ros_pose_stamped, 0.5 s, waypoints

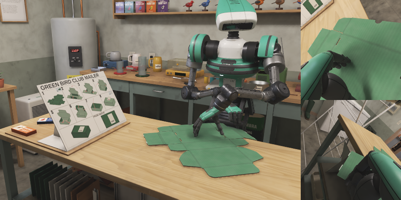R 340 139 0, 16 21 -96, 60 76 26, 0, tips 21 44 80, 18 43 123, 6 44 74, -10 40 66, -22 38 60. L 555 59 27, -2 14 -99, -23 96 14, 96, tips 15 12 123, 21 -106 124, 4 -105 125, -13 -107 122, -28 -104 102. Base. Camera 1692 423 522, -82 -50 -28, -52 85 0
right_pose: {position: {x: 0.3401, y: 0.1394, z: -0.0001}, orientation: {x: 0.325, y: 0.937, z: 0.126, w: 0.043}}
right_gripper: {position: 0.0000}
right_thumb: {thumb_x: 0.0207, thumb_y: 0.0439, thumb_z: 0.0804}
right_index: {index_x: 0.0180, index_y: 0.0431, index_z: 0.1228}
right_middle: {middle_x: 0.0062, middle_y: 0.0438, middle_z: 0.0745}
right_ring: {ring_x: -0.0097, ring_y: 0.0400, ring_z: 0.0664}
right_little: {little_x: -0.0221, little_y: 0.0383, little_z: 0.0602}
left_pose: {position: {x: 0.5546, y: 0.0586, z: 0.0274}, orientation: {x: 0.116, y: -0.991, z: -0.071, w: 0.001}}
left_gripper: {position: 0.0960}
left_thumb: {thumb_x: 0.0150, thumb_y: 0.0121, thumb_z: 0.1231}
left_index: {index_x: 0.0211, index_y: -0.1057, index_z: 0.1242}
left_middle: {middle_x: 0.0041, middle_y: -0.1052, middle_z: 0.1254}
left_ring: {ring_x: -0.0126, ring_y: -0.1069, ring_z: 0.1215}
left_little: {little_x: -0.0281, little_y: -0.1044, little_z: 0.1022}
base: {forward: 0.0000, left: 0.0000, turn_left: 0.000}

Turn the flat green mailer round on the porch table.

right_pose: {position: {x: 0.4147, y: 0.2130, z: 0.0020}, orientation: {x: 0.356, y: 0.919, z: 0.156, w: 0.060}}
right_thumb: {thumb_x: 0.0207, thumb_y: 0.0440, thumb_z: 0.0805}
right_index: {index_x: 0.0172, index_y: 0.0487, index_z: 0.1244}
right_middle: {middle_x: 0.0059, middle_y: 0.0431, middle_z: 0.0742}
right_ring: {ring_x: -0.0096, ring_y: 0.0400, ring_z: 0.0663}
right_little: {little_x: -0.0224, little_y: 0.0384, little_z: 0.0606}
left_pose: {position: {x: 0.5542, y: 0.0594, z: 0.0240}, orientation: {x: 0.115, y: -0.990, z: -0.076, w: 0.004}}
left_thumb: {thumb_x: 0.0150, thumb_y: 0.0120, thumb_z: 0.1231}
left_middle: {middle_x: 0.0049, middle_y: -0.1072, middle_z: 0.1253}
base: {forward: 0.0000, left: -0.0002, turn_left: 0.000}
